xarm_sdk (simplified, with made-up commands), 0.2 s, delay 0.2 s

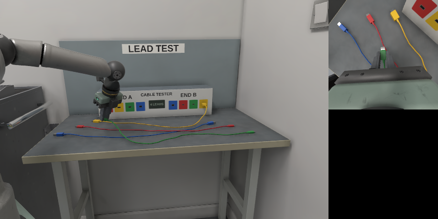R 553 291 66, 1 42 -91, 100 -2 0, 15. Camera 13 -432 334, 78 57 -27, 59 -81 -2
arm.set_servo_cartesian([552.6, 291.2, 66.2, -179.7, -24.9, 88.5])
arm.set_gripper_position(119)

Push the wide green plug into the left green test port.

arm.set_servo_cartesian([603.3, 287.6, 72.8, -179.9, -25.2, 71.5])
arm.set_gripper_position(0)
